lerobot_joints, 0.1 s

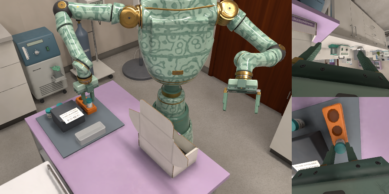R joints 18 101 -50 123 96 -64 12, 267 -465 75, 1 -1 -100, -57 82 -1, 31. L joints 48 48 -51 121 55 -79 51, 534 184 204, 75 -24 -62, 45 87 21, 110. Torso joints 431. Base. Camera 1311 -248 911, -78 5 -62, 7 100 -1
{"right_j1.pos": 17.8, "right_j2.pos": 101.4, "right_j3.pos": -49.8, "right_j4.pos": 122.6, "right_j5.pos": 96.3, "right_j6.pos": -64.0, "right_j7.pos": 12.3, "right_grip.pos": 29, "left_j1.pos": 48.2, "left_j2.pos": 48.5, "left_j3.pos": -50.6, "left_j4.pos": 121.1, "left_j5.pos": 54.5, "left_j6.pos": -78.9, "left_j7.pos": 50.8, "left_grip.pos": 100, "t1.pos": 430.5, "forward.pos": 0.0, "left.pos": 0.0, "turn_left.pos": 0.0}

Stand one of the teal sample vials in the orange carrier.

{"right_j1.pos": 16.9, "right_j2.pos": 99.2, "right_j3.pos": -50.5, "right_j4.pos": 121.3, "right_j5.pos": 93.6, "right_j6.pos": -63.3, "right_j7.pos": 12.8, "right_grip.pos": 24, "left_j1.pos": 48.2, "left_j2.pos": 48.5, "left_j3.pos": -50.6, "left_j4.pos": 121.1, "left_j5.pos": 54.5, "left_j6.pos": -78.9, "left_j7.pos": 50.8, "left_grip.pos": 100, "t1.pos": 430.6, "forward.pos": 0.0, "left.pos": 0.0, "turn_left.pos": 0.0}
